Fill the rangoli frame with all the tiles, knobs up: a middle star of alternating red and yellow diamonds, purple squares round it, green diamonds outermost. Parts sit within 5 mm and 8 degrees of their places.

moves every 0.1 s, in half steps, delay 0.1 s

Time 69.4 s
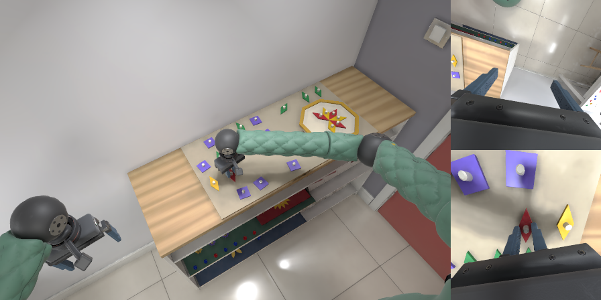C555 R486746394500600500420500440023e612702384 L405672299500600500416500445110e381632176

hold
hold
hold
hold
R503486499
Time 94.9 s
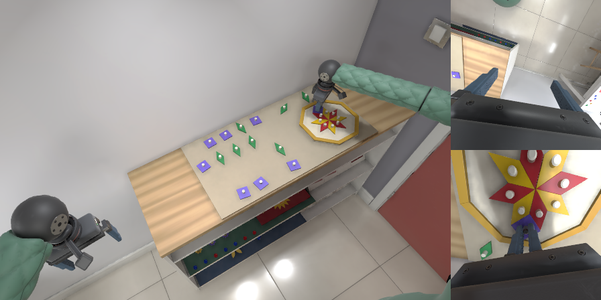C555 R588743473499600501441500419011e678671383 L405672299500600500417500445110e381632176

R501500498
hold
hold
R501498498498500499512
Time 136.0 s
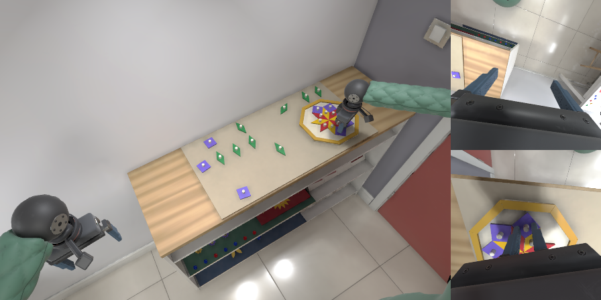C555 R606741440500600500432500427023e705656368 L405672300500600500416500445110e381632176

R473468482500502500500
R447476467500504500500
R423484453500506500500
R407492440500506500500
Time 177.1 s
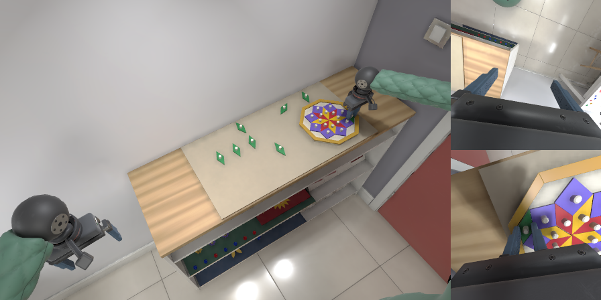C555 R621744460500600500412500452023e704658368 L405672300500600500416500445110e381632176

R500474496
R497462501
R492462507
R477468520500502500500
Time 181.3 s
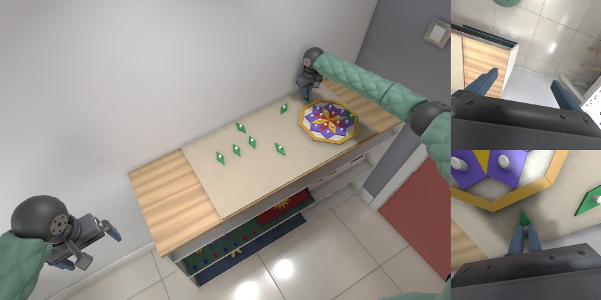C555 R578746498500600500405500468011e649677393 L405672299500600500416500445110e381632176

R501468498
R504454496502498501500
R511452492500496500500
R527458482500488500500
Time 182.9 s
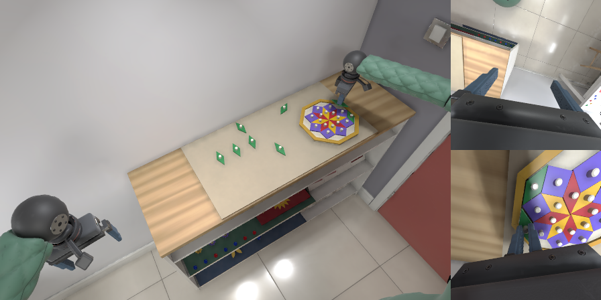C555 R612738477500600500440500420011e690664378 L405672300500600500417500445110e381632176

hold
hold
hold
hold
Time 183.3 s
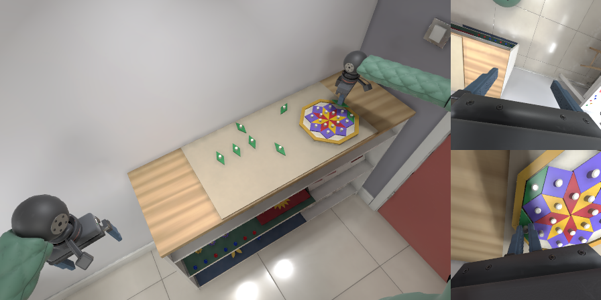C555 R613738477500600500440500420011e691664377 L405672300500600500416500445110e381632176

R499496497
R497494496
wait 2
R501496498
R501498498
R501508498502500496500
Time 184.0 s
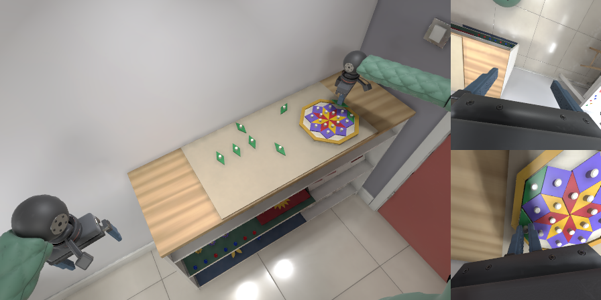C555 R612737477500600500440500420011e690664377 L405672300500600500416500445110e381632176

R502516501505500494500
R500516500508500493500
R499512497508500493500
R500506496506500496500
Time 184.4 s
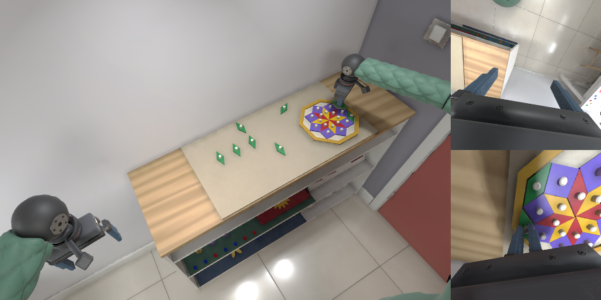C555 R613741477504600504440506421011e690665378 L405672300500600500417500445110e381632176

R498500495
R499498493497500501500
R499498493494500504500
R499500497495500506500
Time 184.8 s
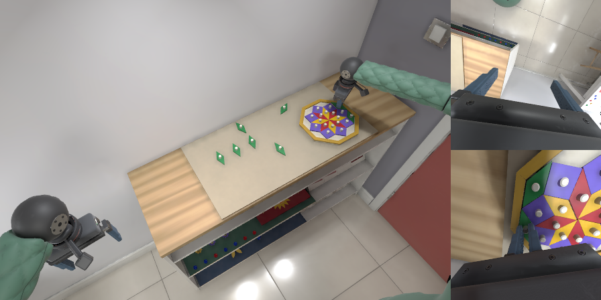C555 R612742476505600505440507421011e690665377 L405672299500600500417500445110e381632176

R499502497495500506500
R501502498496500504500
R501500498496500503500
hold
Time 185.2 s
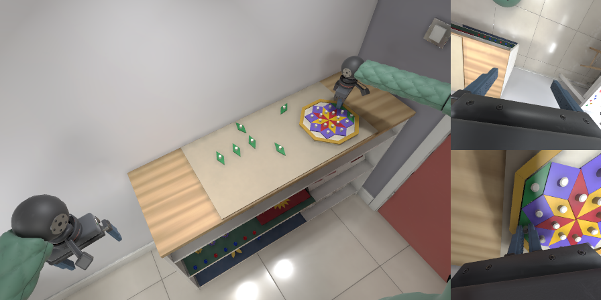C555 R612743476501600501439501420011e690666377 L405672300500600500416500445110e381632176

R499500497
hold
hold
R499496497
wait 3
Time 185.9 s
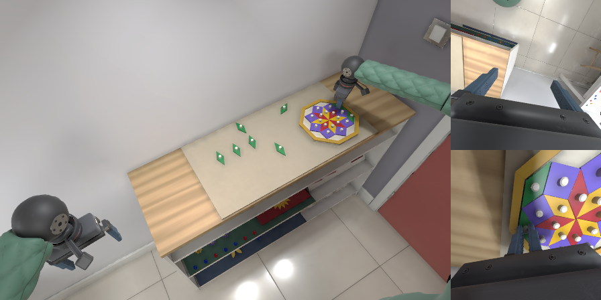C555 R612743476500600500440500420011e689666378 L405672300500600500416500445110e381632176

R501496498500500500512
hold
hold
hold
R500492496
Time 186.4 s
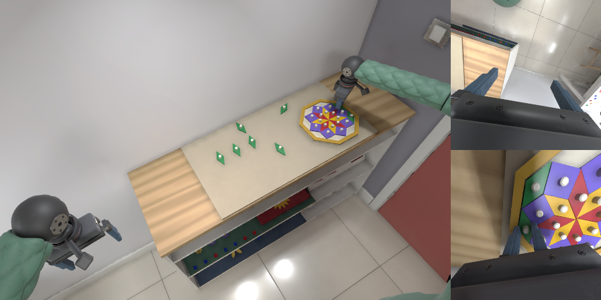C555 R612743477500600500440500420023e689666378 L405672300500600500416500445110e381632176

R500478496
R497468496
R489462495500502500500
R470466492500504500500
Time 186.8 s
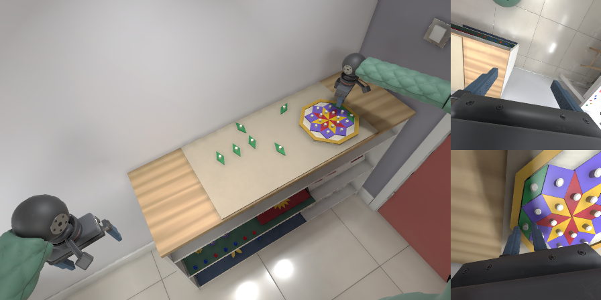C555 R612739476500600500439500420023e690665377 L405672300500600500417500445110e381632176

R439476487500510500500
R409484481500514500500
R392490479500516500500
R384494478500518500500
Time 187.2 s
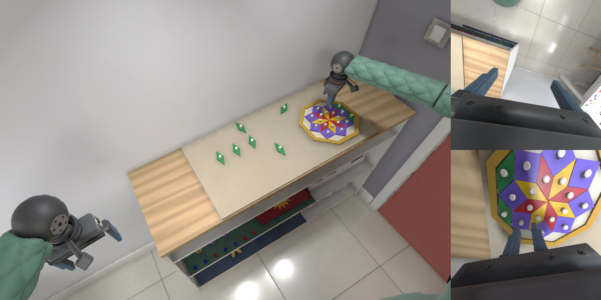C555 R596735473500600500433500426023e684667380 L405672300500600500417500445110e381632176

R382496477500520500500e419532531
R383496475500520500500e415528531
R380494476502518501500
R381496474500518500500
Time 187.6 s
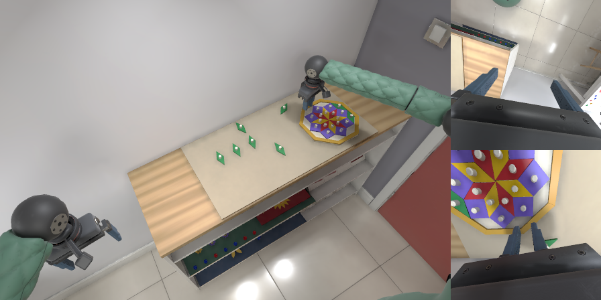C555 R570735469500600500423500437023e670673386 L405672300500600500416500445110e381632176

R382496477500518500500
R384498478500518500500
R386498478502518501500e398522520
R382498477502518501500e394518519
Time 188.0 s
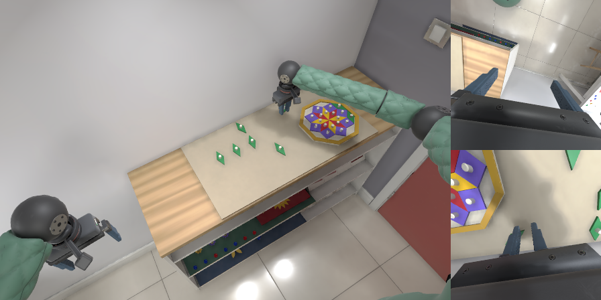C555 R540735463500600500414500450023e646680392 L405672300500600500416500445110e381632176

R383498475500520500500
R383502475500520500500
R384510478502518501500
R392516479502516501500
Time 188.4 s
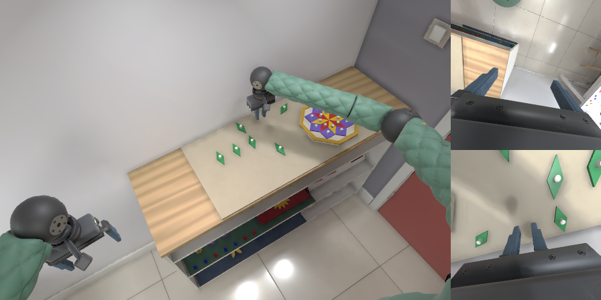C555 R517736458500600500408500461023e629684394 L405672299500600500416500445110e381632176

R411518482501514503500
R434518485499512502500e421506496
R466516492
R490508497502502501500
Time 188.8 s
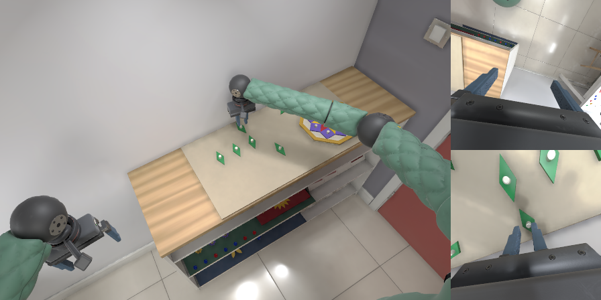C555 R499740455500600499404500471023e611687393 L405672299500600500416500445110e381632176

hold
R503498499
hold
hold
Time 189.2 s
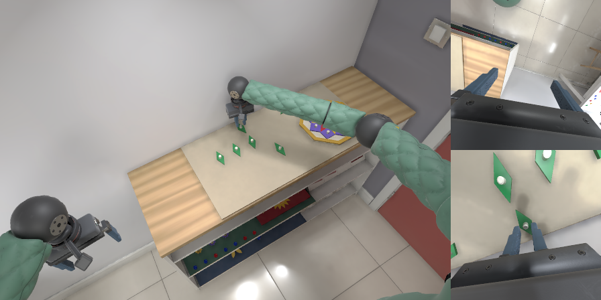C555 R498741455500600500404500471023e610687393 L405672299500600500416500445110e381632176

hold
hold
R504498500
R506498501
hold
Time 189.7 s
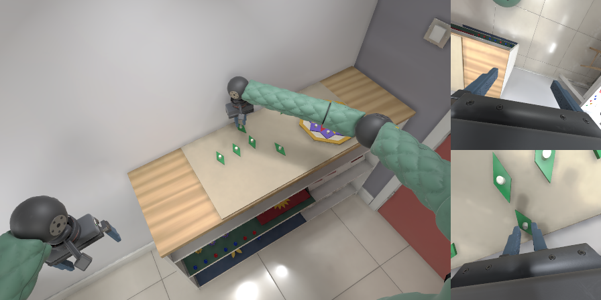C555 R498741455500600500404500471023e610687393 L405672299500600500417500445110e381632176

hold
R503508499
R503516499
R503518499
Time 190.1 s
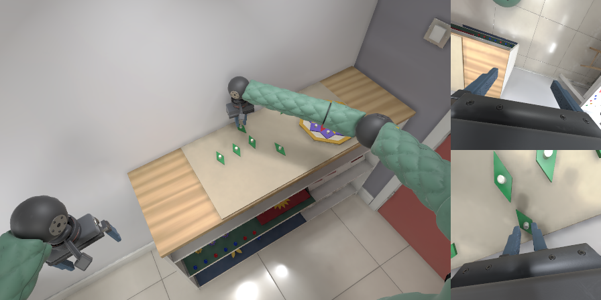C555 R498742455500600500404500471023e610687393 L405672299500600500416500445110e381632176

R501512498
R501506498
R503502499
hold
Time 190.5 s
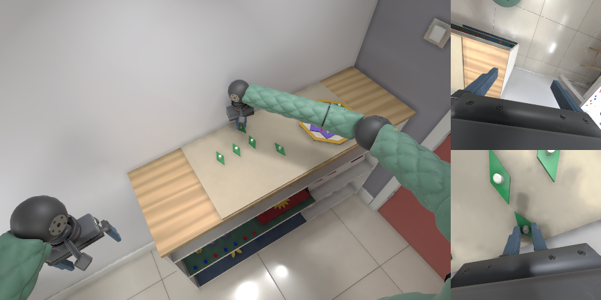C555 R498746455500600500404500471023e609689392 L405672299500600500416500445110e381632176

hold
hold
R503496499500500500477
hold
hold
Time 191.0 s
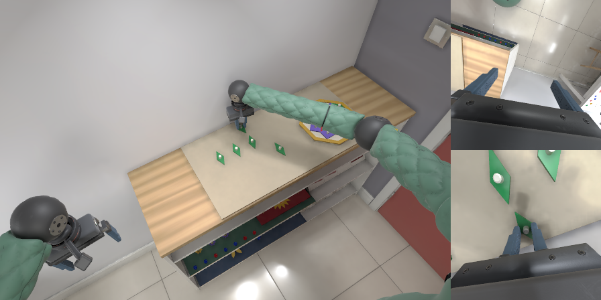C555 R498746455500600500404500471017e609689392 L405672299500600500417500445110e381632176

hold
R503486499
R503468499
R506454501500498500500
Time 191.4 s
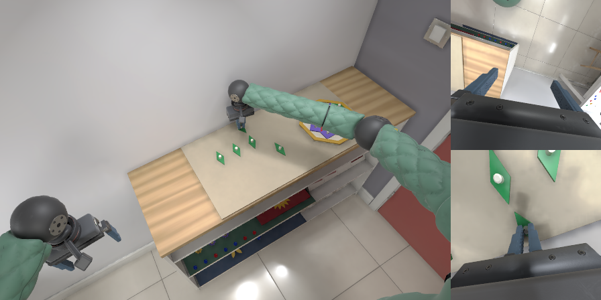C555 R498744455500600500404500471011e610688393 L405672299500600500416500445110e381632176

R514454503500496500500
R538460508500490500500
R567470518500480500500
R593482524497472501500
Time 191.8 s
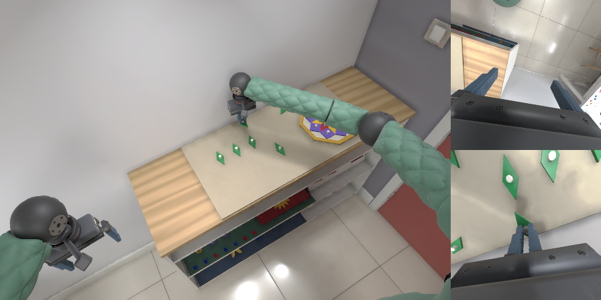C555 R502736456500600500406500467011e613685394 L405672299500600500416500445110e381632176

R611492529497466501500e570482504
R613498530500466500500e571480502
R615498529500466500500e571482497
R615498529500466500500e568486494
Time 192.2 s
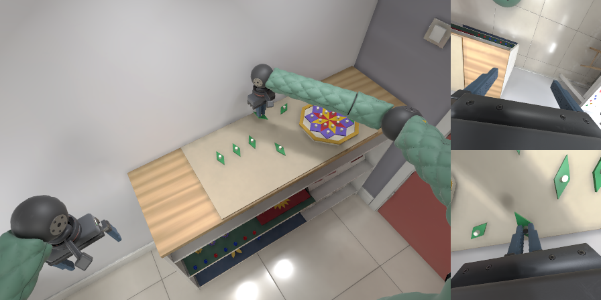C555 R524734462500600500416500445011e632681394 L405672299500600500416500445110e381632176

R614496531500466500500e564482494
R613498530500466500500
R615498529500464500500
R614500528500464500500
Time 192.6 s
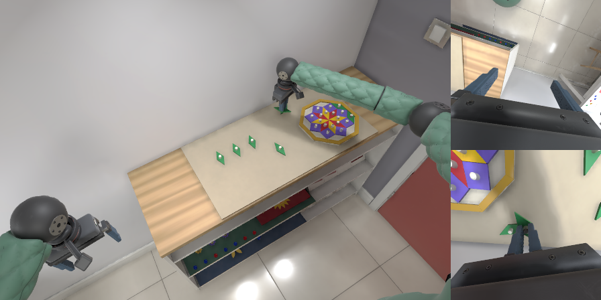C555 R549734469500600500434500425011e651676392 L405672299500600500417500445110e381632176

R613498530500466500500
R614500531500466500500
R615504529500466500500e546478489
R602508524500468500500
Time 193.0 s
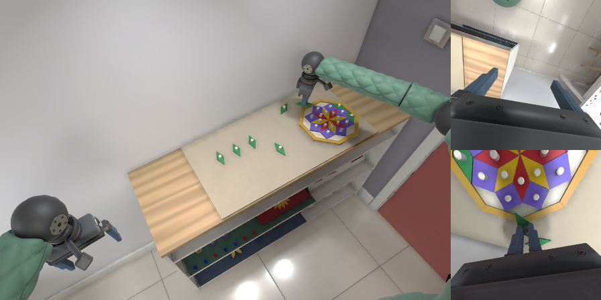C555 R575734477500600500457500410011e666672388 L405672300500600500416500445110e381632176

R586508521500474500500
R562508515500482500500
R532504507501490498500
R511500501
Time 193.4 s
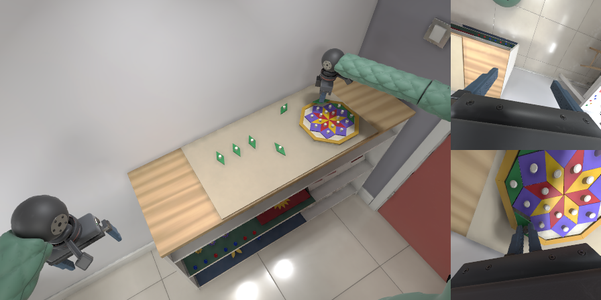C555 R593737482499600500475499403011e675668385 L405672299500600500417500445110e381632176

hold
hold
hold
hold
hold
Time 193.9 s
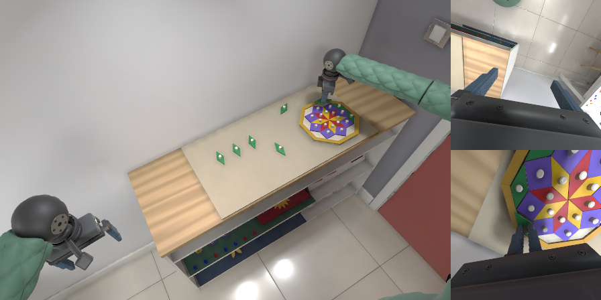C555 R595738482500600500477500403011e676668385 L405672300500600500416500445110e381632176

hold
R497496496
hold
hold
hold
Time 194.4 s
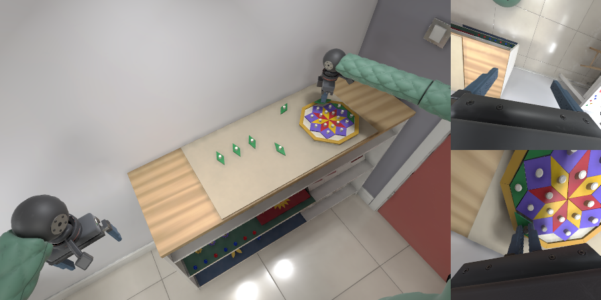C555 R594738482500600500477500403011e676668385 L405672300500600500416500445110e381632176

R501506498505500503500
R500516500510498503500
R500518500510498503500
R499514497510500503500
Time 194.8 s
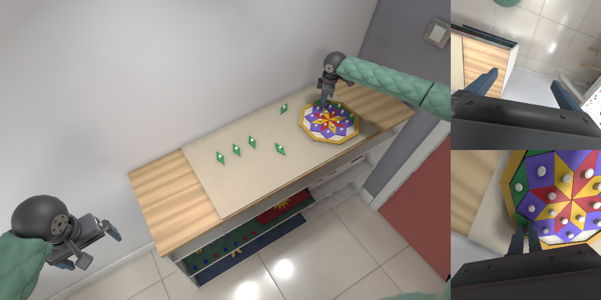C555 R594741482499600505478505403011e678669384 L405672300500600500417500445110e381632176

R499506497
R500500496
R503500495498500499500
R503500495494500499500
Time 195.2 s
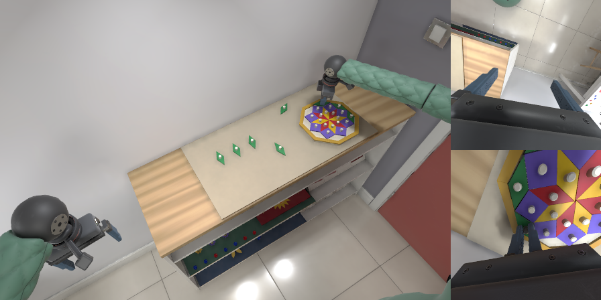C555 R594742482498600507477507403011e679669383 L405672300500600500417500445110e381632176

R502500496492500498500
R499502497492500498500
R501502498494500499500
R501502498496500500500
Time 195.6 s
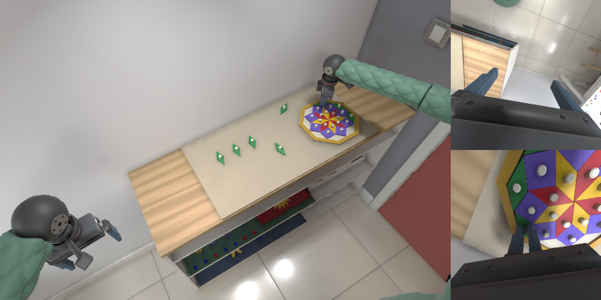C555 R594743482499600502477501403011e676670384 L405672300500600500416500445110e381632176

hold
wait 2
R501500498500500500512
hold
hold
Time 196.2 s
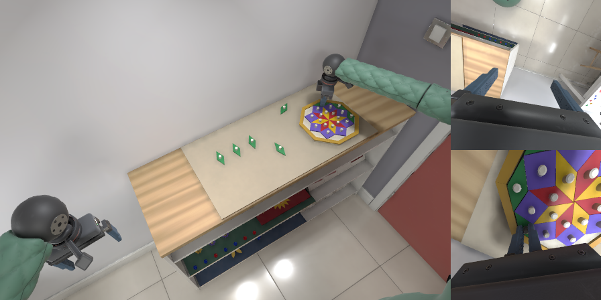C555 R594743482499600500478500403011e675670385 L405672299500600500417500445110e381632176

hold
R501488498
R501472498
R497462496500502500500
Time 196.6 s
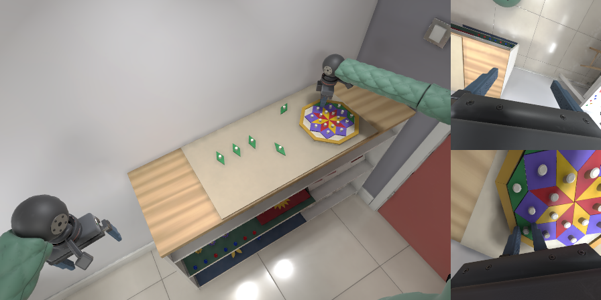C555 R594743482499600500478500403023e676670385 L405672300500600500416500445110e381632176

R490462497500504500500
R468468497500508500500
R436478497500516500500
R412486496500524500500e424516531
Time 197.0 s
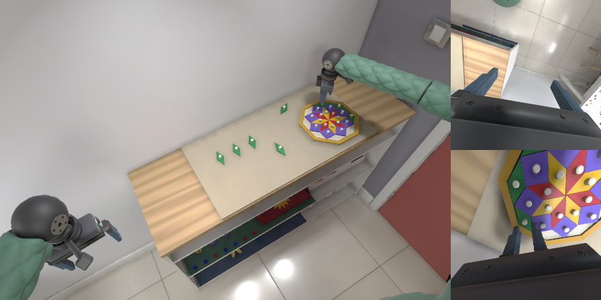C555 R589736482499600500473500404023e672670387 L405672299500600500417500445110e381632176

R396494497500528500500e412518532
R390502496500530500500
R394510496501530498500
R403516494501526498500
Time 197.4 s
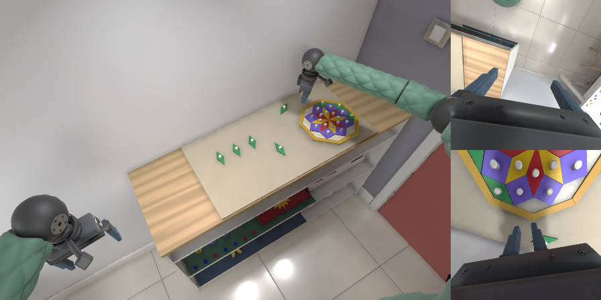C555 R570735482499600500455500411023e659672391 L405672300500600500416500445110e381632176

R421518496500522500500
R441518497500516500500
R472514497502508501500
R492508498
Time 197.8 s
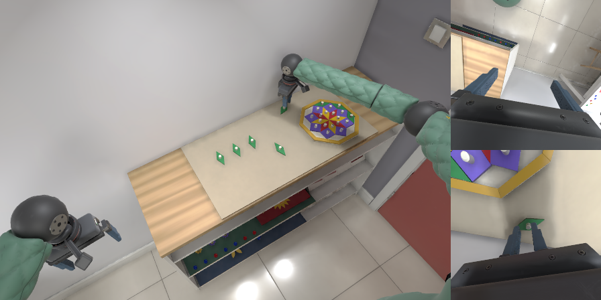C555 R551740481500600500440500420023e643678394 L405672300500600500416500445110e381632176

R503502499
hold
hold
hold
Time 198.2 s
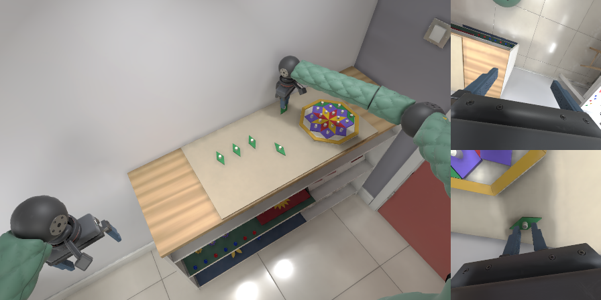C555 R550741481500600500440500420023e643678394 L405672299500600500417500445110e381632176

hold
hold
R503498499
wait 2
R503496499
hold
R503498499
R503508499
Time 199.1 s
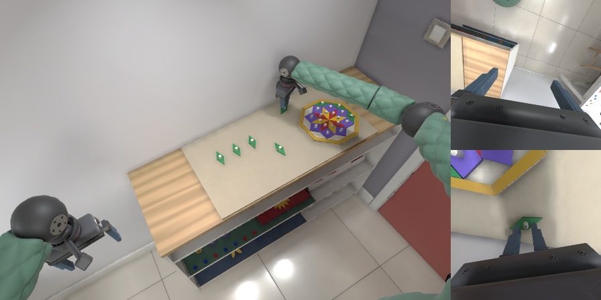C555 R550741481500600500440500420023e643678394 L405672299500600500416500445110e381632176

R501516498498502499500
R502516496
R501512498500500500500
R503506499
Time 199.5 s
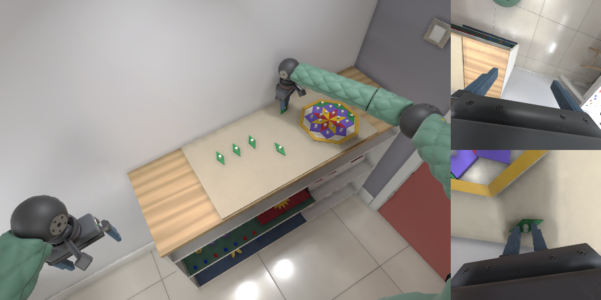C555 R550745481500600499439500421023e642679393 L405672299500600500416500445110e381632176

R502502496
hold
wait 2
R503498499500500500477
hold
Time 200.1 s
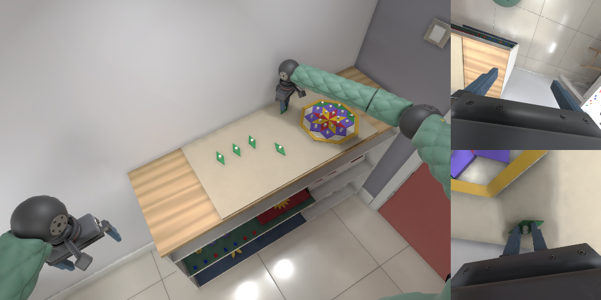C555 R550746481500600500439500421023e642680393 L405672299500600500417500445110e381632176

hold
hold
hold
hold
R501486498
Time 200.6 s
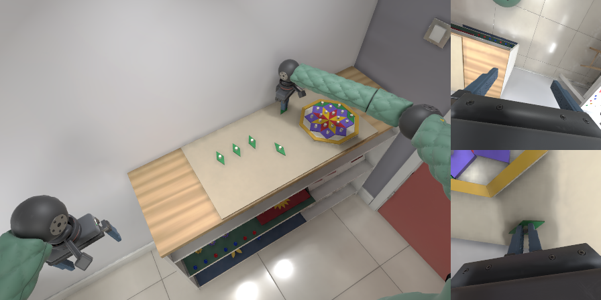C555 R550746481500600500439500421011e642680393 L405672299500600500416500445110e381632176

R501466498
R508454497
R519454494500502500500e504482506
R547462486500508500500e532482498
